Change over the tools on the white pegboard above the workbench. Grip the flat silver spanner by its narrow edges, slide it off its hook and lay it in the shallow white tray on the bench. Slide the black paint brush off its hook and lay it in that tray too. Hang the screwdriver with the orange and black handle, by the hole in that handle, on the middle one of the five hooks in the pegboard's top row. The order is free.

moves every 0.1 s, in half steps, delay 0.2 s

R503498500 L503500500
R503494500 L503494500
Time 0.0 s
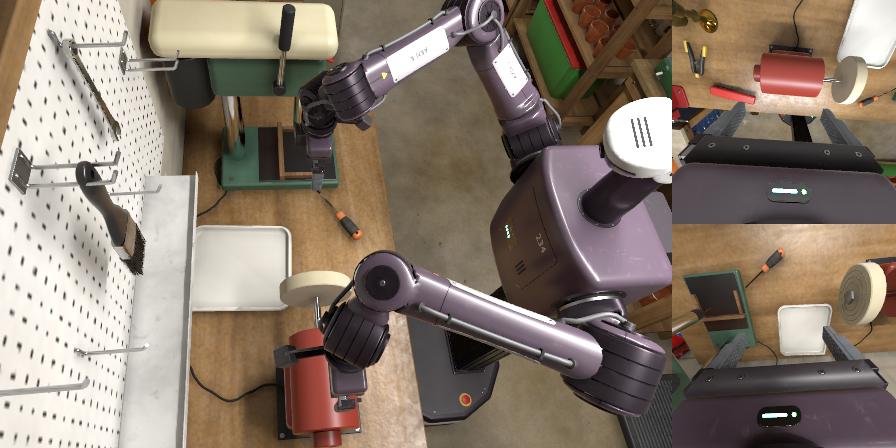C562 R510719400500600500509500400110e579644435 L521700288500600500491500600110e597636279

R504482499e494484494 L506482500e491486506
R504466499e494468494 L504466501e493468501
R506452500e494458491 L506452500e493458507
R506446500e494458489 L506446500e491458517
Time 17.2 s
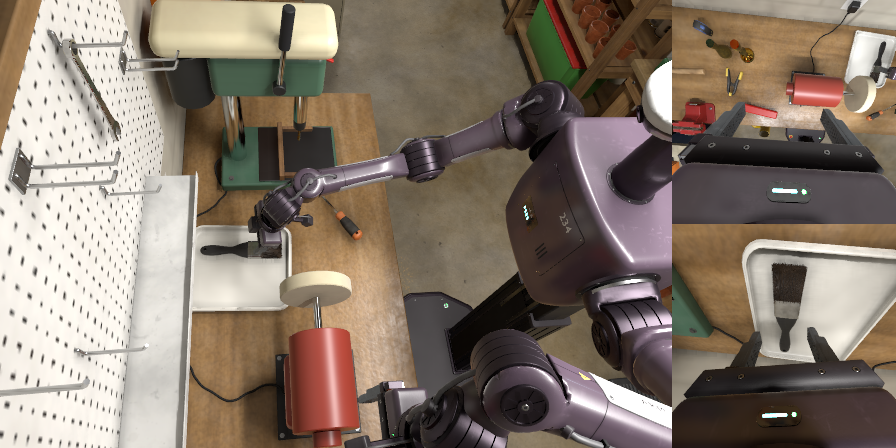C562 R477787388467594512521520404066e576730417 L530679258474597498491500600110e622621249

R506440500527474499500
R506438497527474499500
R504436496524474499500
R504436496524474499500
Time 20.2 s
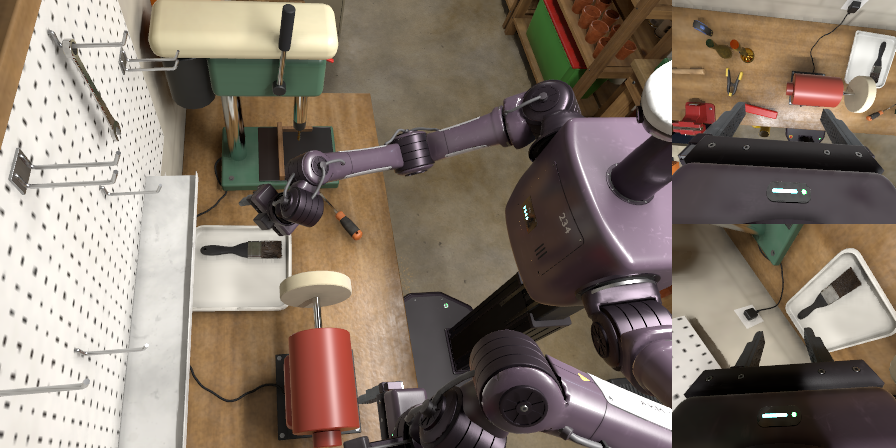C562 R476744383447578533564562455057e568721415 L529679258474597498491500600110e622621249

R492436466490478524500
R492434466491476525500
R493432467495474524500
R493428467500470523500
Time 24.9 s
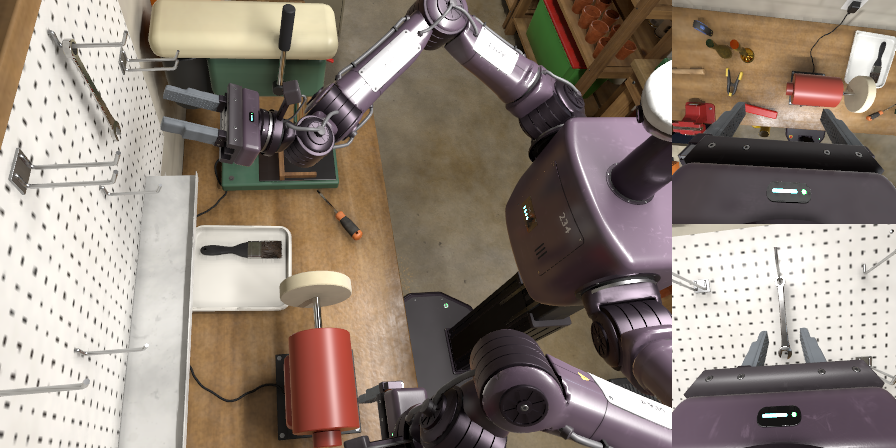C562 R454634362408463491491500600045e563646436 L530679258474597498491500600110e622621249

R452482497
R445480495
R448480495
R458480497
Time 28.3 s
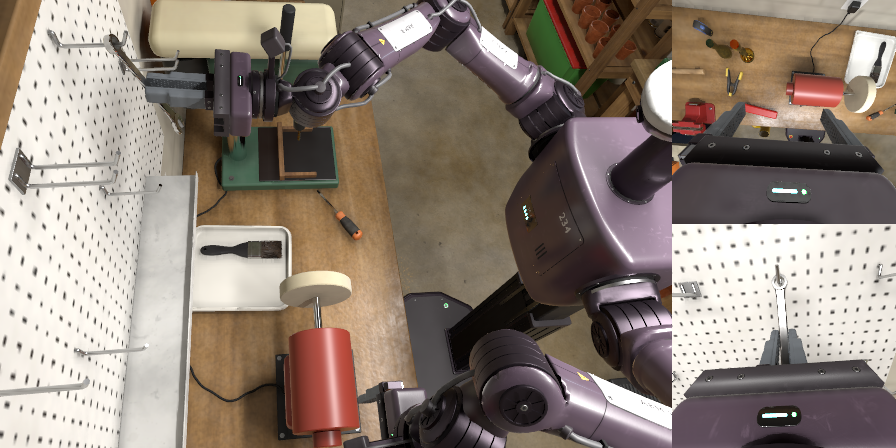C562 R452623362401497490490500600012e563643433 L529679258475597498491500600110e622621249

R527474505502500482500
R525468506500500492500
R535470508500500500500
R551480509500500506500
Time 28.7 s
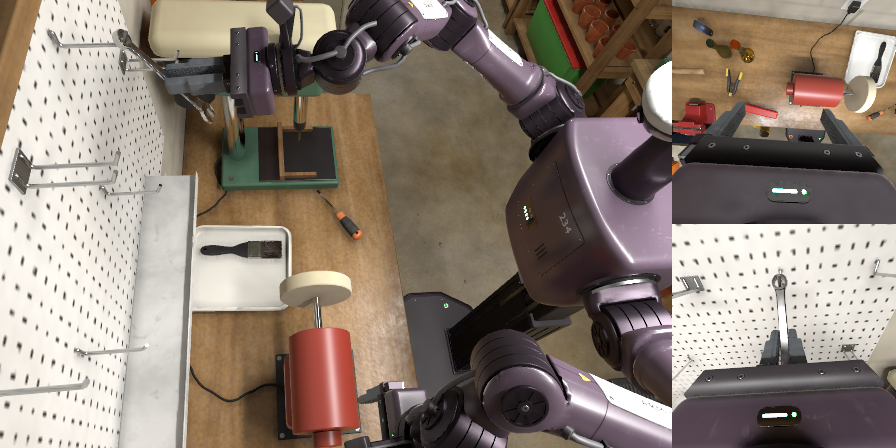C562 R459618362402515490490500600012e564638429 L530679258474597498491500600110e622621249

R563514514500500508500
R565554515501500510500
R549586516503498511500e505542562
R535600516503498509500e506540555
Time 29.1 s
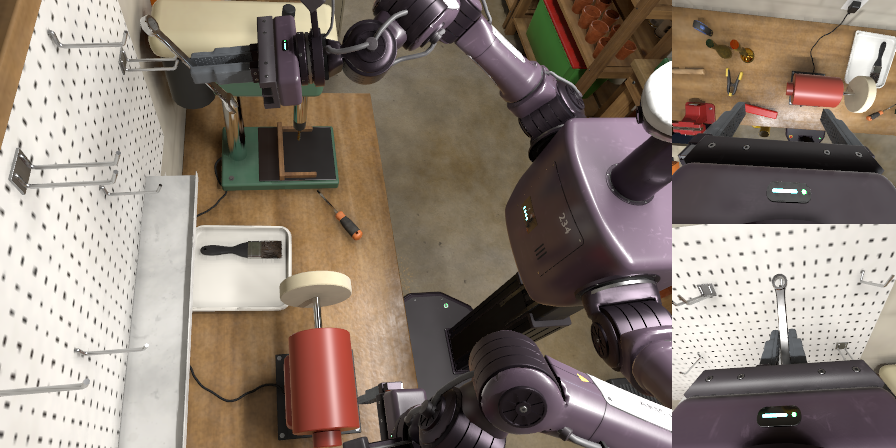C562 R470619364401511490490499600012e566641438 L530679258474597498491500600110e622621249

R527608516504498504500
R524608516504498501500
R524608516504498499500
R522608517506498497500
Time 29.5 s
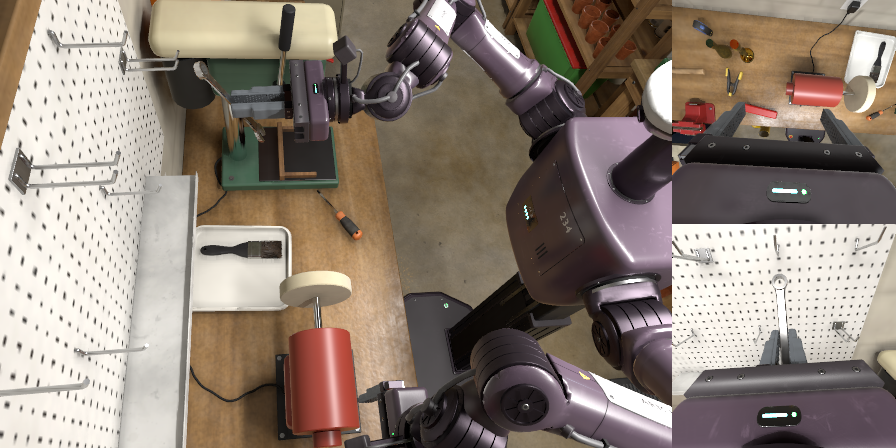C562 R477641367401505489489496599012e568650450 L529679259474597498491500600110e622621249

R521608519504496496500
R517608520504496493500
R514608520504498490500e511524523
R510610519506498489500e511518517
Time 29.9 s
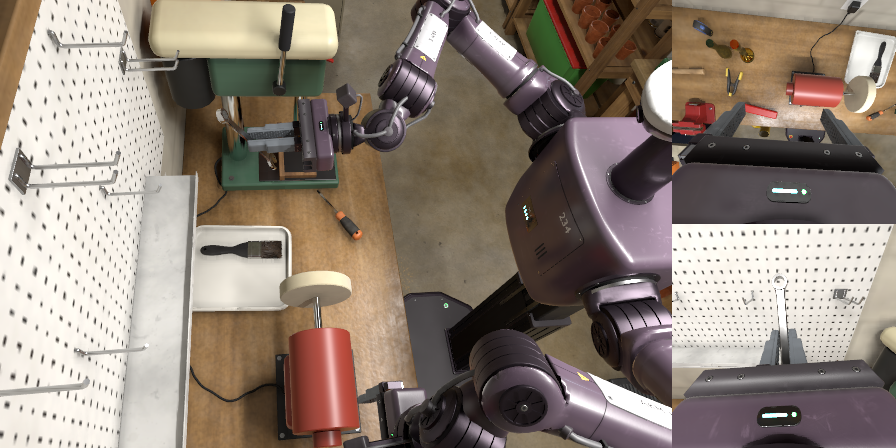C562 R481665370401509487487493599012e571659458 L530679258474597498491500600110e622621249

R507610518506496486500e510516516
R505612517506496483500
R504612516506496483500
R503612517506496483500
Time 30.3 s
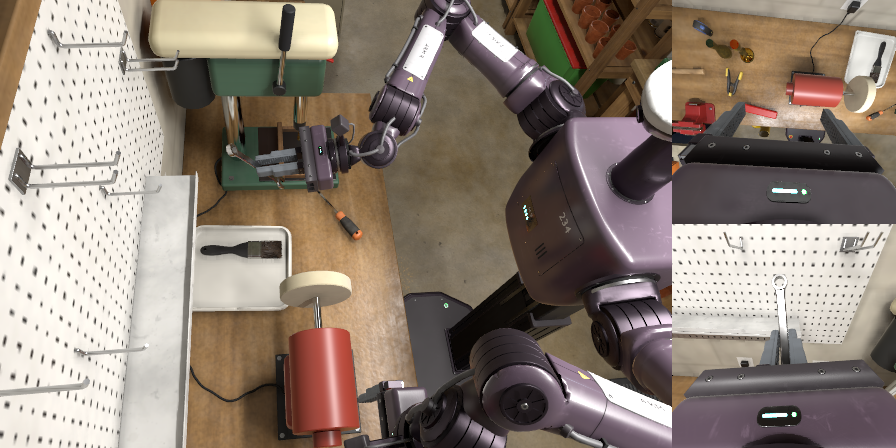C562 R483690374403519486484490598012e573663462 L529679259474597498491500600110e622621249

R500612517506496480500
R497612514506498477500
R496614510506496475500e479520481
R497616508505496473500e479520479
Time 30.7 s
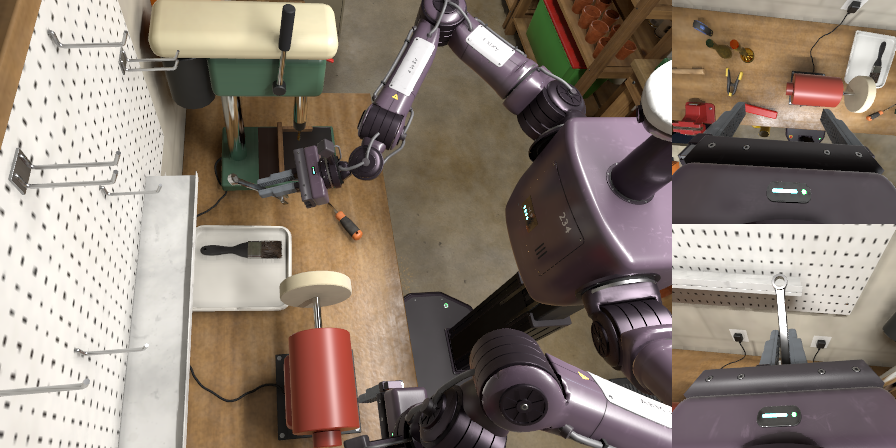C562 R482715378407533485480488597012e572668461 L530679259474597498491500600110e622621249

R496612504505496473500e475526474
R494612503506496472500e472530469
R492612500506496469500e468528459
R493612496506494469500
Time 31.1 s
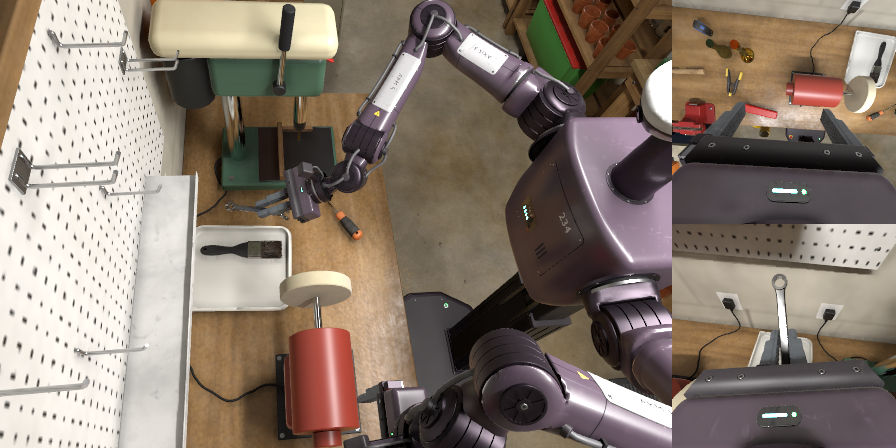C562 R480741379416552484475489596012e567673456 L529679259474597497491500600110e622621249

R492610491506494469500
R490610487505496468500
R490608481503496466500
R492606477505494468500
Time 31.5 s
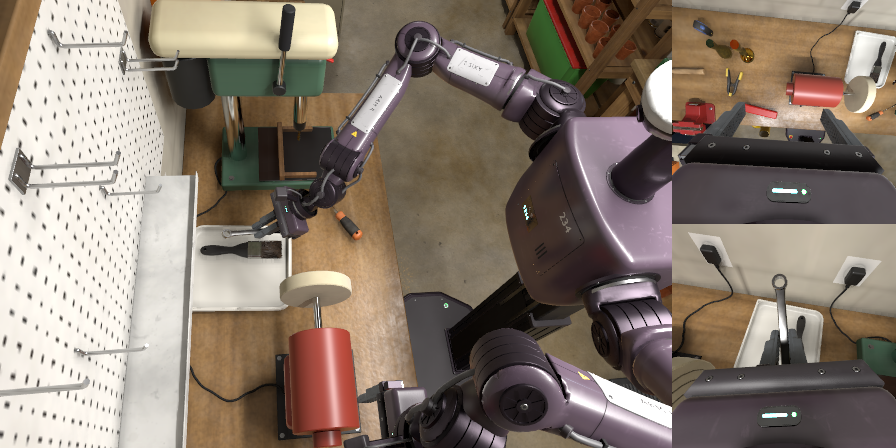C562 R478766378432571484468491595012e561681445 L529679259474597497491500600110e622621249

R490602476505494468500
R490592476505496470500
R495568480502498479500
R499544487500498486500
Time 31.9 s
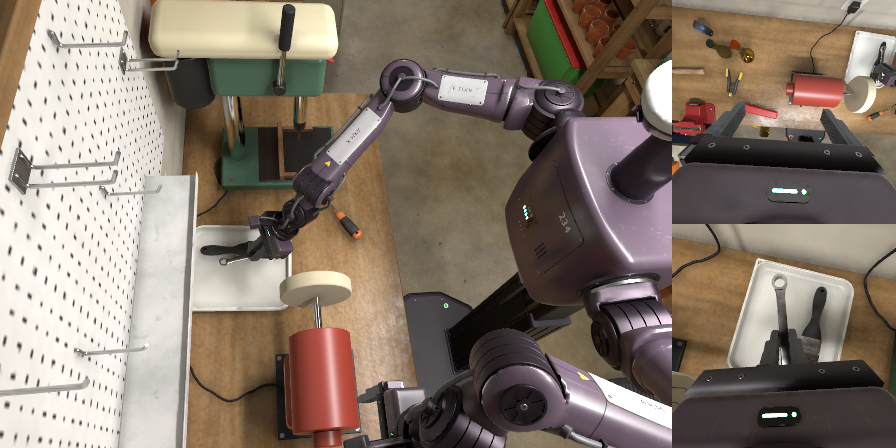C562 R475790372453587484463497593012e556693425 L529679259474597497491500600110e622621249

R500520497
R503502503501500499500
hold
hold
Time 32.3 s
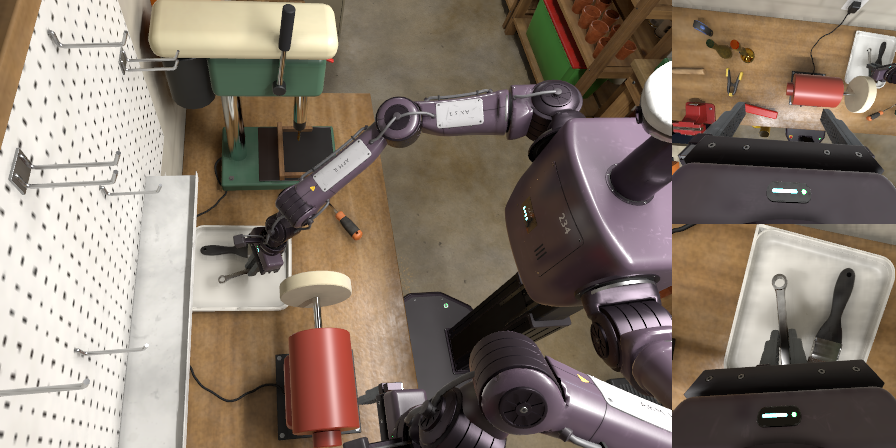C562 R474799369461591484462500592012e556697416 L529679258474597498491500600110e622621249

hold
hold
hold
R504496501
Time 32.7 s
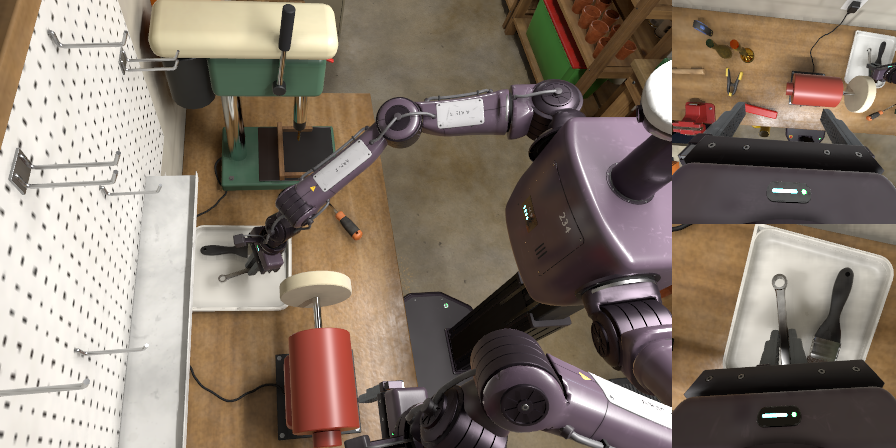C562 R474799369461591484462500592012e556697416 L530679258474597498491500600110e622621249

hold
R503496503
hold
hold
R503514500
